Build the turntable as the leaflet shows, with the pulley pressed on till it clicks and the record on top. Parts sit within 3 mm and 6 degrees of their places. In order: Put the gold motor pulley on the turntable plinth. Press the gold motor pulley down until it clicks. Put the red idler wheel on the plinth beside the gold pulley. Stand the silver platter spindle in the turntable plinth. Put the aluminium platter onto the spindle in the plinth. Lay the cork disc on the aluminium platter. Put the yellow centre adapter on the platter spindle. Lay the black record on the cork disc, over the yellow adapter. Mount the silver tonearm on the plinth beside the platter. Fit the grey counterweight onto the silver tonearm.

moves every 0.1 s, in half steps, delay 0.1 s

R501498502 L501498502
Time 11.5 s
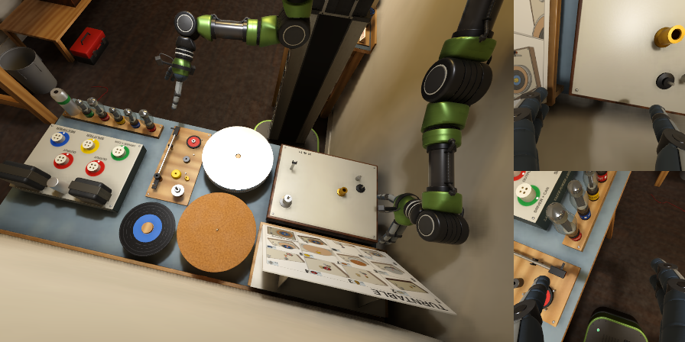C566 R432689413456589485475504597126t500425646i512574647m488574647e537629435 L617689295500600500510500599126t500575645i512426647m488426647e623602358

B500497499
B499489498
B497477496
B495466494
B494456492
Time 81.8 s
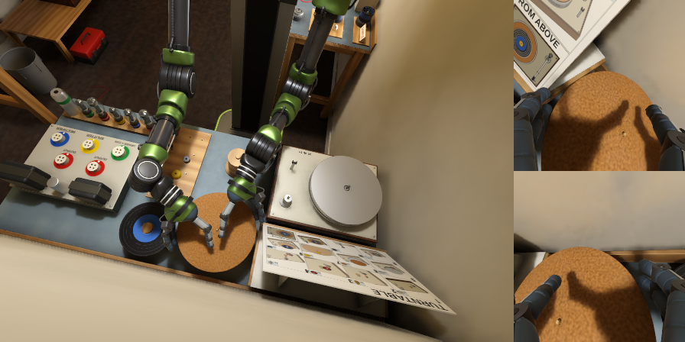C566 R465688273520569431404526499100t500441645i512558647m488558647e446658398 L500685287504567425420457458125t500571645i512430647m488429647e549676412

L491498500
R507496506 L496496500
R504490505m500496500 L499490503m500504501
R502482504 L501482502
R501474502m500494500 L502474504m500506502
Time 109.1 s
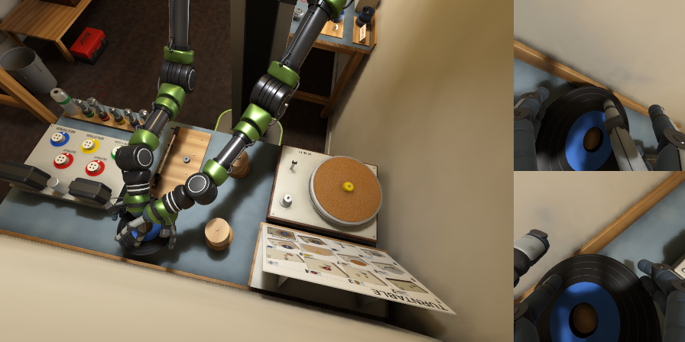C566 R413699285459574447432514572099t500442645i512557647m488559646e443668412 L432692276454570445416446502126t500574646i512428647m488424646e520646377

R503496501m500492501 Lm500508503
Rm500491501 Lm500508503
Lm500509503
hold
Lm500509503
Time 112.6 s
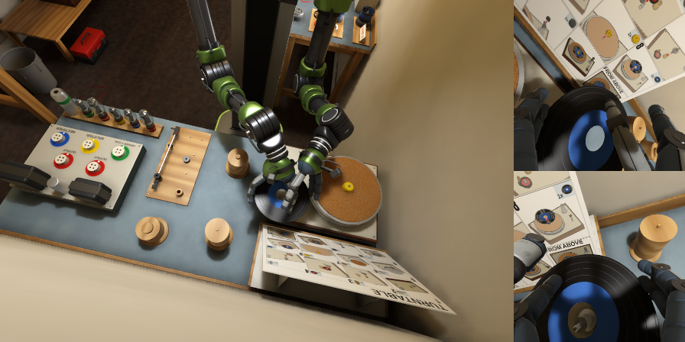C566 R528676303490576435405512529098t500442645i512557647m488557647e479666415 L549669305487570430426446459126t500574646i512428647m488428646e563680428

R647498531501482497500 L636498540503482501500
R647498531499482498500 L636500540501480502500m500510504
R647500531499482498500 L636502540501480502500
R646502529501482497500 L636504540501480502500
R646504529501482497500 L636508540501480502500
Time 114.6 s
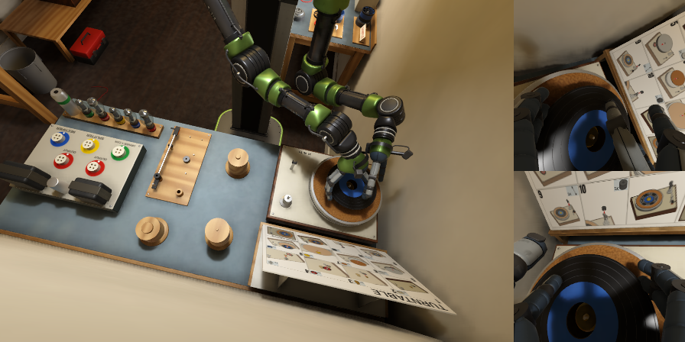C566 R587685313507576435401512503098t500442645i512557647m488556646e503650410 L607677320506571430439447441126t500574646i512428647m488428647e566681432

R499506507499502498500 L491508504
R499514507 L491514504
R501518506 L493520503
R503518505 L495520503
R503516505 L494518501m500511504
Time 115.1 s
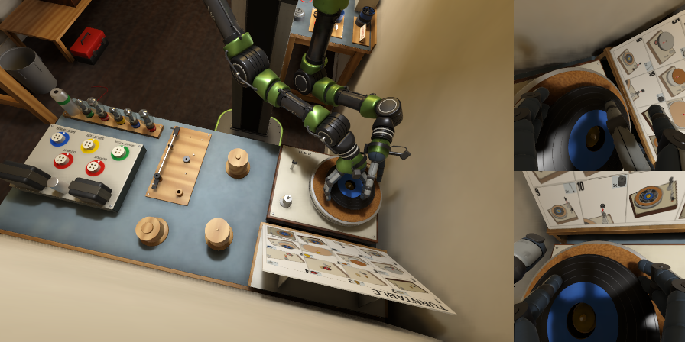C566 R586687313507575435401512503098t500442645i512557647m488557646e503650411 L606680320505571429439446442126t500574646i512428647m488427646e564681434

hold
hold
Rm500490502 L495502503
hold
L495502503499498503500
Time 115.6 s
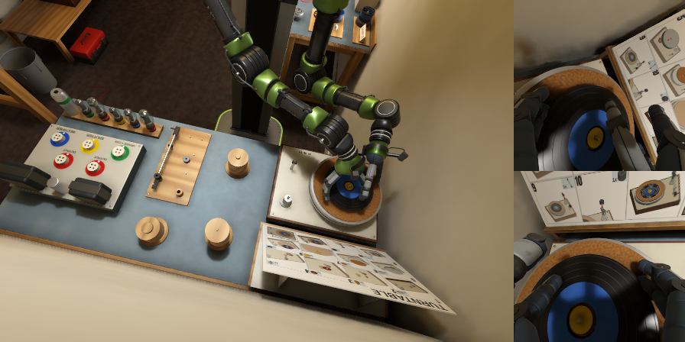C566 R586689313507575435401512503098t500442645i512557647m488557647e503650411 L606682320506571429439447442126t500574646i512428647m488428647e564681434

Rm500489501
L494500501
Lm500510503
R497500504 L499500503
R492500502 L504502505m500509503
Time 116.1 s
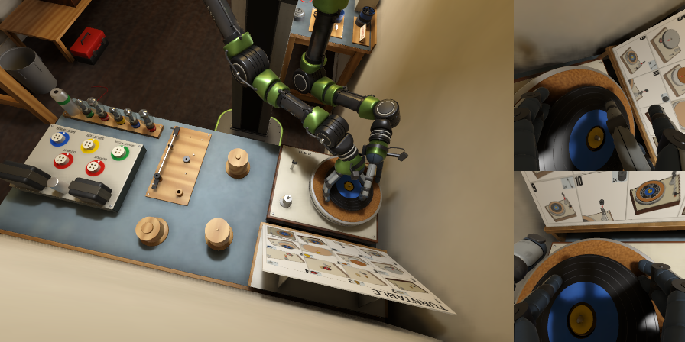C566 R586689313507575435401512503098t500442645i512557647m488557647e503650411 L607682320506571430439447441126t500574646i512428647m488428647e564681434

R486498498m500489501 L510502507
R483498497 L515500508
R481484498499500498500 L512494507m500505502
R478468499t500503500i500497500m500496500 L509488505m500502501
R454454506495498494500t500512500i500489500m500503499 L504480505m500499500
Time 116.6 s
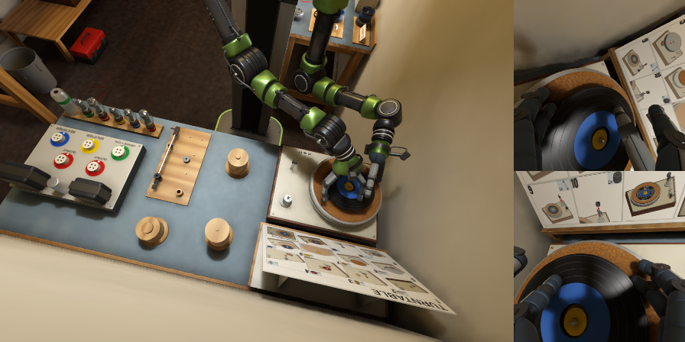C566 R583687312508575435401513503092t500442645i512557647m488547648e501652411 L609682321505571429440446441126t500574646i512428647m488435650e565681434

R424454511491498491500t500513500i500488500m500506499 L500474504499502498500m500493498
R389466519489498490500t500512500i500488500m500506499 L500474504500504496500m500492497
R369476522489500490500t500512500i500488500 L498476505500506491500
R359488524t500512500i500488500 L497480504501508488500
R354494524496504497500t500512500i500488500 L495482504500508485500
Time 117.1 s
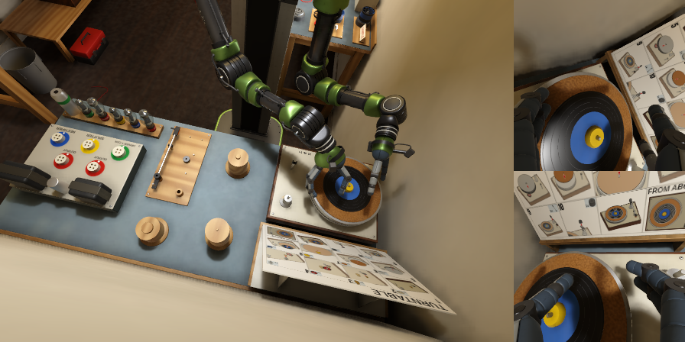C566 R564681315513571430402519501067t500461645i512539647m488553647e486665419 L609677322506570429436448443126t500574646i512428647m488428647e566681432

R353498525499504503500t500512500i500488500 L495482504500510485500
R353500525502506504500t500507500i500492500m500499500 L494480507500512482500
R353502525503506507500t500507498i500495499m500491500 L493480508500512482500
R354504522506506508500t500502500i500498500m500498500 L492480511500512482500
R354506522506506508500t500503500i500496500m500492500 L489482510500512482500
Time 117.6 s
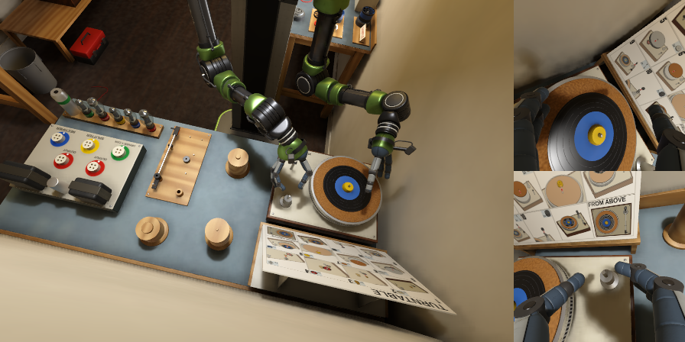C566 R534681319509572431402517505047t500474644i512527646m488549647e471674429 L608674323509570429427456448126t500574646i512428647m488427647e567681431

R354508522509506509500m500488500 L490482511500512482500
R354508524509508509500 L488484512500514480500
R354508524511508510500m500488500 L488486512500514480500
R354510524511508510500m500488500 L486486513500514482500
R354510524513508509500m500488500 L486488513500512482500
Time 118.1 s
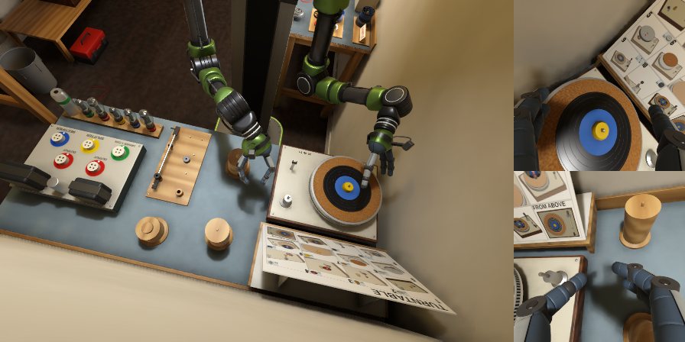C566 R505683324502576435401511510037t500475645i512524646m488534647e461678436 L606671324511568428417467455126t500574646i512428647m488427647e567681431

R354512524513510509500t500507498i500495499m500496499 L486486513500512482500
R356512523515510508500t500519494i500485496m500489497 L486486513500512482500
R355514521517512508500t500498501i500501500m500496500 L486486513502512481500
R356514523517512508500t500493502 L486488513502512481500
R354516522519512507500i500508502 L486488513500512482500
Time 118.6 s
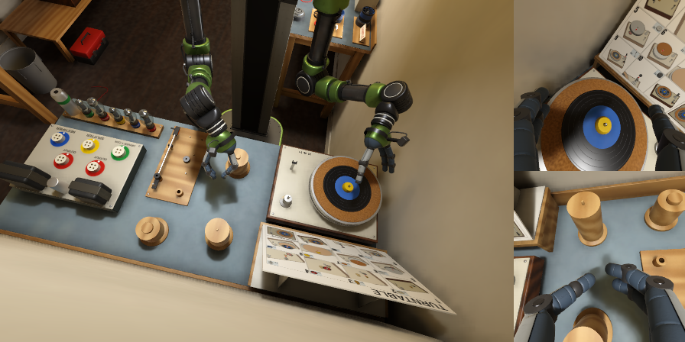C566 R476686328493582444402504517025t500480644i512520646m488524646e455679440 L604669327514567427410478462126t500574646i512428647m488427647e567681431

R356518523518512505500 L487490515500514482500
R355520521519512502500 L485490516500514482500
R356524523521514501500 L486490513500512482500
R355528521524512500500 L486490513500510482500
R359534520530508497500 L488492512501510484500
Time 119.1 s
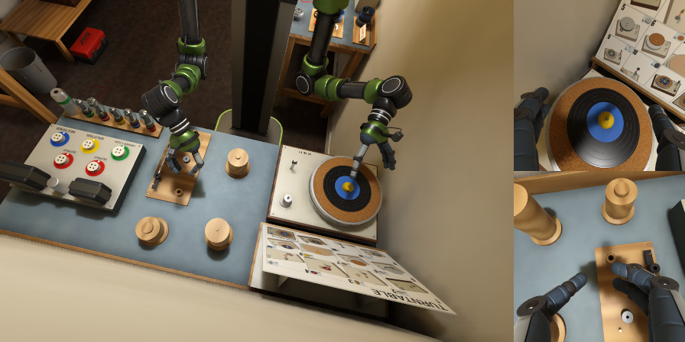C566 R447691332488589456403500525031t500475645i512523646m488524646e450678438 L601667329516566426405490470126t500574646i512428647m488427647e566681432

R372540518537502494500 L488492512500510487500
R388546515542496491500 L492494511501508488500
R413548512543492489500 L493496508500508491500
R439548506538490487500 L494498507500506491500
R462546504528492489500 L494500507
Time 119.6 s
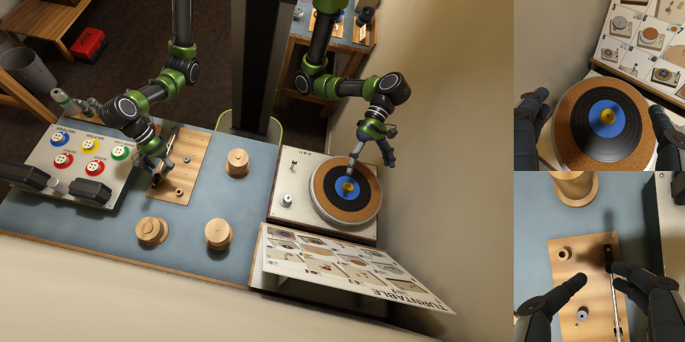C566 R426700335495598481403499523031t500475645i512523646m488524646e441674426 L600666330517565426403498476126t500574646i512428647m488427647e566681432

R480542505 L496500506500502496500
R491532504
L500498504499502498500
hold
hold
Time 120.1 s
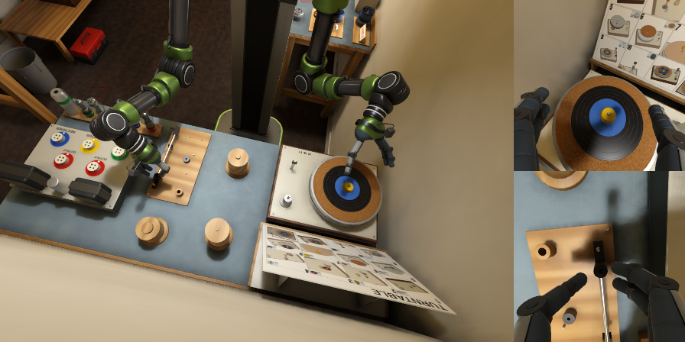C566 R423706336498599488402500521031t500475645i512523646m488524646e439673424 L599666331517564425403500477126t500574646i512428647m488427647e565681433

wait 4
R499500503
hold
hold
R498514501
R498530501
R499542503
